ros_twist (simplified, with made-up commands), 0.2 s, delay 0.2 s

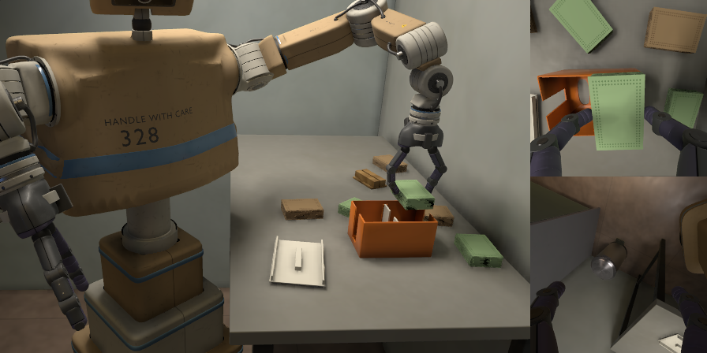R 375 -312 176, 41 17 -90, -87 38 -33, 126, tips 0 -72 146, 0 72 147. L 429 401 137, 0 1 -100, 62 78 0, 56, tips 0 37 146, 0 -36 147. Base. Camera 855 -480 533, -65 65 -38, 70 72 3

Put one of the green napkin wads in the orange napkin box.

right_twist: {linear: {x: 0.000, y: 0.000, z: 0.000}, angular: {x: 0.00, y: 0.00, z: 0.00}}
right_gripper: {position: 0.126}
right_thumb: {thumb_x: 0.000, thumb_y: 0.000, thumb_z: 0.000}
right_index: {index_x: 0.000, index_y: 0.000, index_z: 0.000}
left_twist: {linear: {x: 0.002, y: 0.001, z: -0.001}, angular: {x: -0.02, y: -0.02, z: 0.00}}
left_gripper: {position: 0.042}
left_thumb: {thumb_x: 0.000, thumb_y: 0.000, thumb_z: 0.000}
left_index: {index_x: 0.000, index_y: 0.000, index_z: 0.000}
cmd_vel: {linear: {x: 0.000, y: -0.001}, angular: {z: 0.00}}
